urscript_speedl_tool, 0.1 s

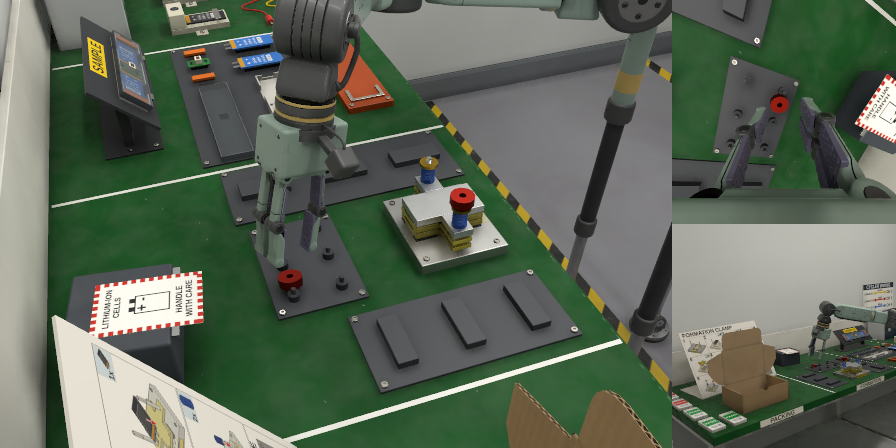R -69 518 581, -16 96 -22, -78 -26 -57, 42. Base. Camera 589, -2 65 76, 100 3 0

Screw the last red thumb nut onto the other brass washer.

speedl(in_tool([-0.006, -0.015, 0.039, -0.05, -0.03, 0.09]), a=5)
rq_move(167)
set_base([0.000, 0.000, 0.00])
